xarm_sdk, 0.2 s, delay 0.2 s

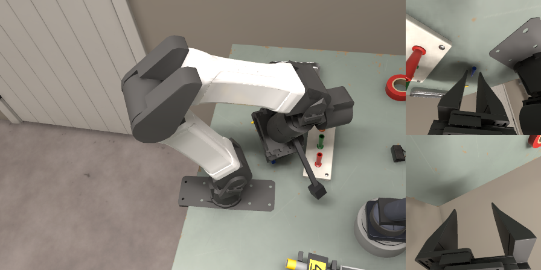R 303 -295 119, 67 6 -74, 19 95 24, 75. L 139 204 22, 33 32 -89, -45 88 15, 24. Camera -311 181 812, 52 19 -83, 13 -98 -15
right.set_servo_cartesian([303.5, -295.4, 118.7, 161.8, 38.4, 157.4])
right.set_gripper_position(850)
left.set_servo_cartesian([138.5, 204.3, 21.9, 170.6, 25.5, -157.0])
left.set_gripper_position(277)

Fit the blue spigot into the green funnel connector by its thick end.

left.set_servo_cartesian([138.2, 204.6, 15.7, 170.4, 25.2, -157.4])
